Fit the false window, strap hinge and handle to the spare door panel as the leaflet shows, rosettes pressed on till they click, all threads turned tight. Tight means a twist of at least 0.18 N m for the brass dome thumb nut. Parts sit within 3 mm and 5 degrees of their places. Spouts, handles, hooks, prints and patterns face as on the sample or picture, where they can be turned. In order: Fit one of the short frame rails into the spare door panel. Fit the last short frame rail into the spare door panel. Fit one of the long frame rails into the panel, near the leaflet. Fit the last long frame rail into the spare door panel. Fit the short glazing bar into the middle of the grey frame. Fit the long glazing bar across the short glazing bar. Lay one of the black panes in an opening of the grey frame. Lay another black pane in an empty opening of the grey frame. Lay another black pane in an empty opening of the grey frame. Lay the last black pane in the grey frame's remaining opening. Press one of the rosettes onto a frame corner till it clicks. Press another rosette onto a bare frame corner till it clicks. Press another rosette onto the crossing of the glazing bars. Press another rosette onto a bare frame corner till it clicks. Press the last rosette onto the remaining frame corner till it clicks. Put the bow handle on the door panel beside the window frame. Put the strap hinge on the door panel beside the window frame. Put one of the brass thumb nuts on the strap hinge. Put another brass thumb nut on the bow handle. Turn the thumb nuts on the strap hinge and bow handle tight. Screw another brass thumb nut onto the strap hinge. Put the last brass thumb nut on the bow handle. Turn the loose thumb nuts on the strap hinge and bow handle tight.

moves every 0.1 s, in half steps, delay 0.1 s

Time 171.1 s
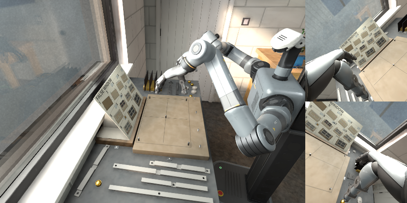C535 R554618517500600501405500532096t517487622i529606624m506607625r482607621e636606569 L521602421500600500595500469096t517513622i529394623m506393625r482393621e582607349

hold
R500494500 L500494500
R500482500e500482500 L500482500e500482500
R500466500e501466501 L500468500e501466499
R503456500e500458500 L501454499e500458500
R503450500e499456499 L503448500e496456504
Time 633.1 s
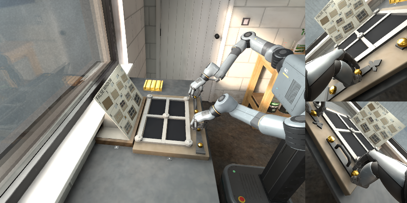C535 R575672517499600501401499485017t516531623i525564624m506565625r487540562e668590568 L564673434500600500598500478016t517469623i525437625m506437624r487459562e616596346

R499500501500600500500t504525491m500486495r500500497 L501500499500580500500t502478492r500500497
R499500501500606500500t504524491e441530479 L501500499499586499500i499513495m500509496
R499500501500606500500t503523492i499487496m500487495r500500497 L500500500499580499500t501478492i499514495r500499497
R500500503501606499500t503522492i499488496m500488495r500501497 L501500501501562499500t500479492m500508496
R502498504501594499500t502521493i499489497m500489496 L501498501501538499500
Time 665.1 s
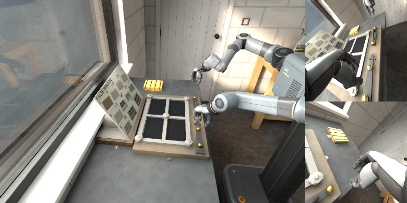C535 R576649531500600502462498593031t517523623i526571625m506571625r487540567e656589563 L563651421500600500554500416032t517477624i526429625m506429625r487460566e630572337

hold
hold
hold
hold
hold
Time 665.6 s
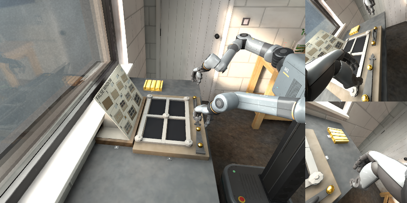C535 R576649531500600502462498593031t517523623i526571625m506571625r487540567e656589563 L562651421500600500554500416032t517477624i526429625m506429625r487460566e630572337

done
